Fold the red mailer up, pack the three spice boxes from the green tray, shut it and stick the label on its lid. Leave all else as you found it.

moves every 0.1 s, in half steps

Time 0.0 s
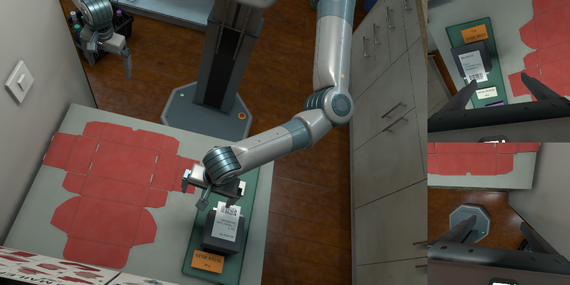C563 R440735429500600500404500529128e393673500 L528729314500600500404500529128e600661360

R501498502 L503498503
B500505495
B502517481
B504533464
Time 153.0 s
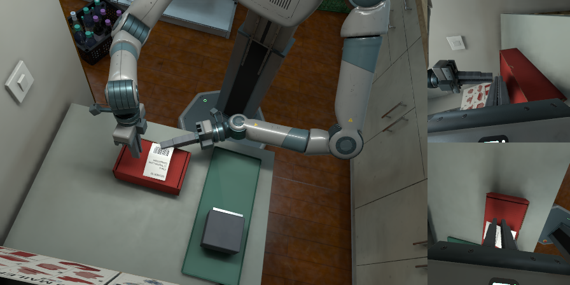C563 R474735347510598485521513597012e461695438 L490738357405519474518598505000e634700358

R587518435517502490500
R565530451513502492500e555474431
R540544472e535486459
R517546487 L499498502
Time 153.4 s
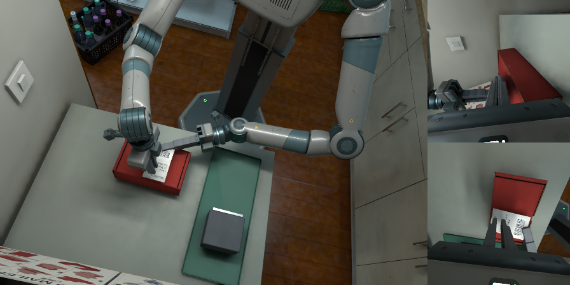C563 R486740337515599494522503597012e471691425 L491740357405519476518598505000e634700359

R507540497 L498500499
R502530501 L498500496
R500524503 L500502497
R500522503
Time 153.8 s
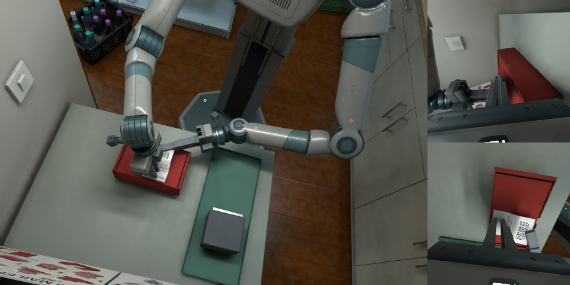C563 R487746337515599493522503597012e473692425 L491740356405519476518598505000e634700359

R500522503 L500500500
hold
hold
hold
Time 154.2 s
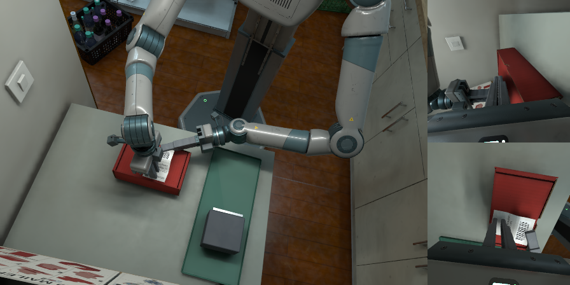C563 R487746337514599493522504597012e473692425 L491740356405519476519598505000e634701359

R500522503 L502498501500500500515
L516494512
L531492522
L543490533
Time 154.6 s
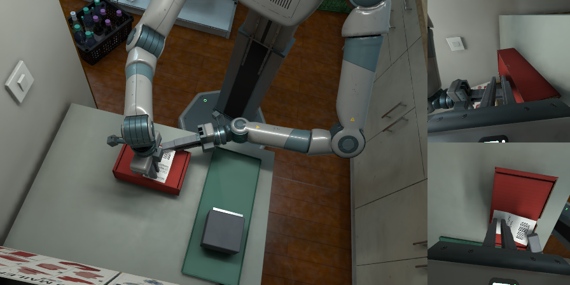C563 R487746337514599493522504597012e473692425 L492739357405519475519598504016e636700359

L551488542e544496504
L552488538e544494505
R499520504 L550486536e544492505
R499504504 L557478534e554488504
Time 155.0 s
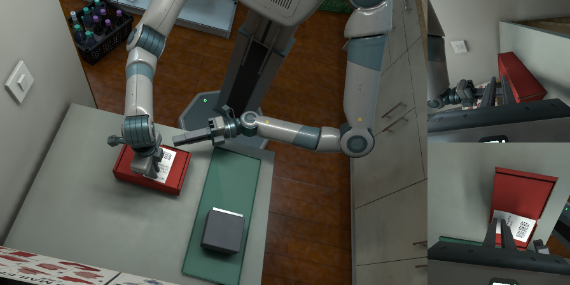C563 R487746336514599493522504597012e473692425 L501738364405519476519598505015e643699360

R500490510 L568466532500500500511e564478500
R506488536 L577456531e573472498
R513490564 L583450533499500502521e576466501
R513500567 L583448535
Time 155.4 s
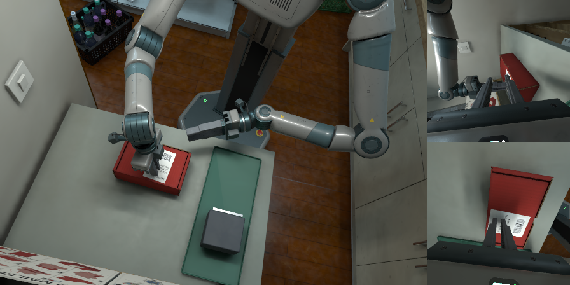C563 R488745339515599493522503597012e471695429 L511733368405520476519598505037e655695360

R509512549 L585448537499500502511
R505522524 L583452533
R500524507 L576456528500500500511
R500522503 L553468519
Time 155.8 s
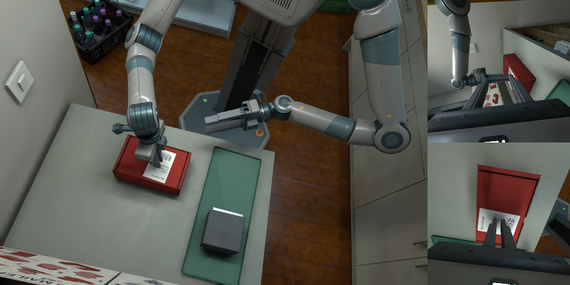C563 R489746346514599492522504597012e470698433 L527724374405519475519598504060e668689361

R500520503
R500504503 L508494503
R501488508
R507486535
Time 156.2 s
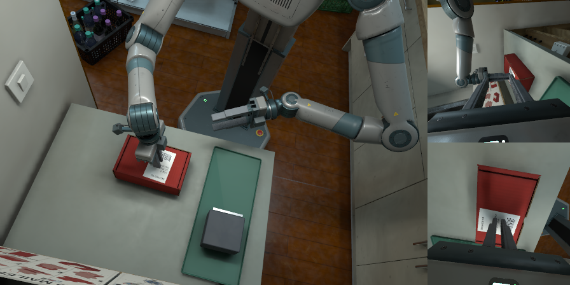C563 R489746346514599493522504597012e470698433 L531722375405519475519598505060e671687362

R514490559
R514500562 L500496507
R510512544
R504522522
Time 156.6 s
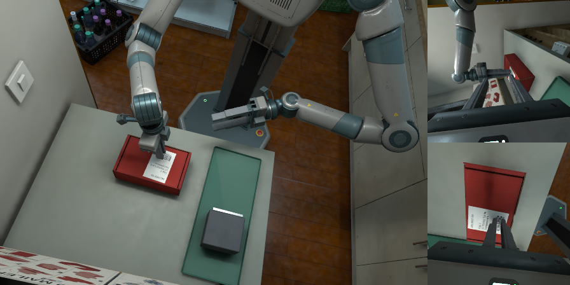C563 R491745354514599493522504597012e469703440 L531721375405519475519598505060e672687362

R501526508
R499522504
hold
hold
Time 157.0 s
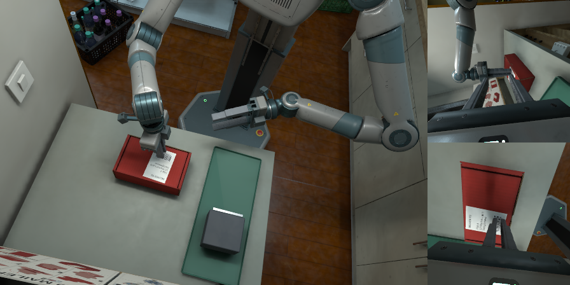C563 R491746355514599492522504597012e469703441 L531721375405519475518598504060e671687362

hold
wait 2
L496500499
hold
hold
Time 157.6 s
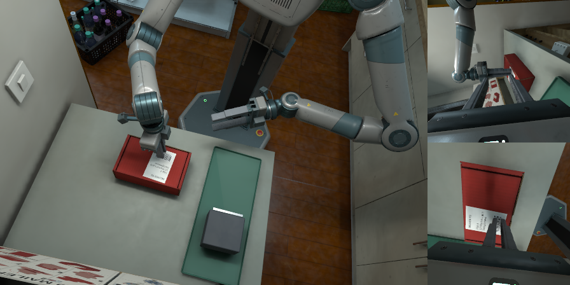C563 R491746355514599493522504597012e469703441 L531722375405519475519598505060e671688362

hold
R499500504e494496498
R498478503e480482493
R496456499497500500500e464470491
R492434497492500504503e453460493
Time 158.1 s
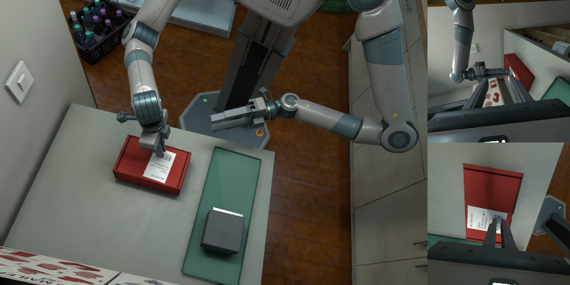C563 R491743355514599493522504597013e467701440 L530722374405519476519598505060e671688362

R486426492483502510500e454466502
R478424486475502514515
R468426479468504517500
R466426475464504519530
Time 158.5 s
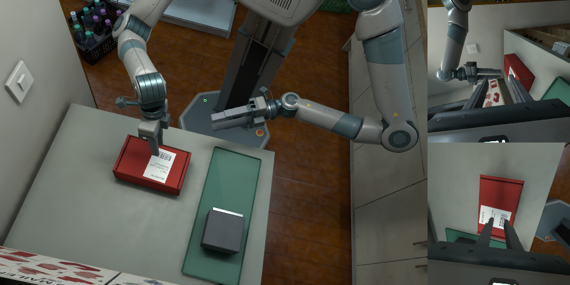C563 R487731352506597478523520595044e460697441 L531722375405519475519598505060e671688362

R464426474463504520500
R468428477464504519500
R476448485473502513500
R487472493485502507500
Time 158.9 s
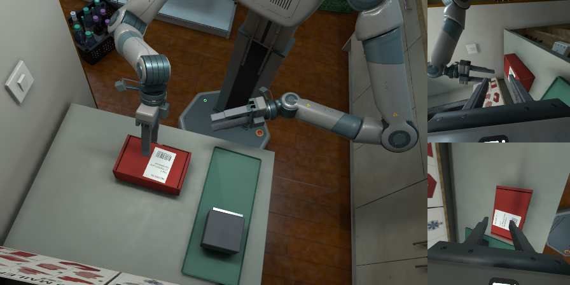C563 R482720348496592461522539589060e456696445 L531722375405519475519598505060e671688362

hold
hold
hold
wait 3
L501498506
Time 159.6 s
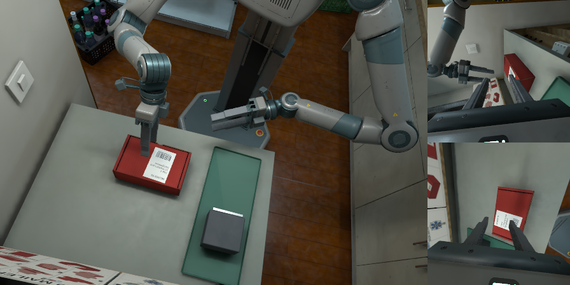C563 R482720348496591460522540589060e456696445 L530722375405519475519598505060e671688362

hold
hold
hold
hold
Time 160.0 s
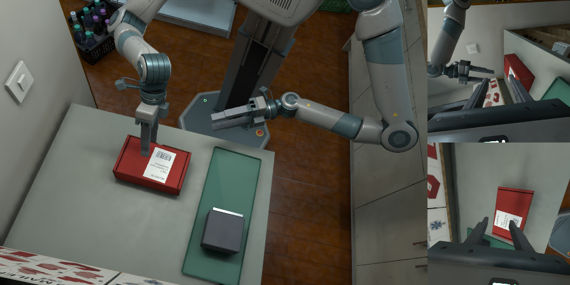C563 R482720348496591460522540589060e456696445 L531722375405519475519598505060e671688362

hold
hold
hold
hold
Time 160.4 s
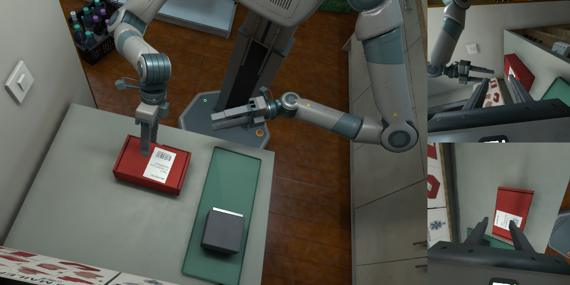C563 R482720348496591460522540589060e456696445 L531722375405519475519598505060e671688362

hold
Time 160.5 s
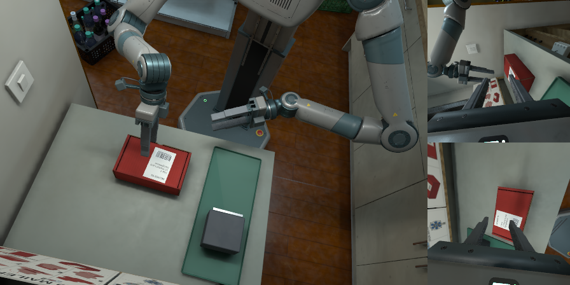C563 R482720348496591460522540589060e456696445 L531722375405519475519598505060e671688362

hold
hold
hold
hold
hold
hold
L500498503
done
